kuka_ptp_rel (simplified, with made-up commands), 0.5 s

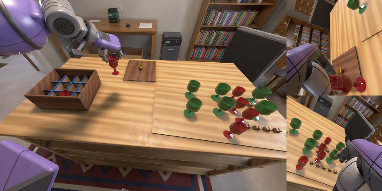R joints 90 112 -33 137 -81 71 -145, 345 -340 290, 0 0 -100, 100 0 0, 96, tips 15 -12 123, 21 106 124, 4 106 125, -13 107 122. L joints 150 77 -115 119 75 -51 -9, 532 302 221, 37 33 -87, -67 74 -1, 22, tips 15 -21 124, 15 -71 126, 6 -45 63, -10 -42 56. Torso joints 400. Base. Head 20 48. Camera 171 27 458, 63 23 -74, 34 -94 0

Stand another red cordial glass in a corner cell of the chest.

L: PTP_REL {A1 -1.50, A2 14.68, A3 5.68, A4 -9.06, A5 5.82, A6 -4.31, A7 -17.94}
L: GRIP(6.2)
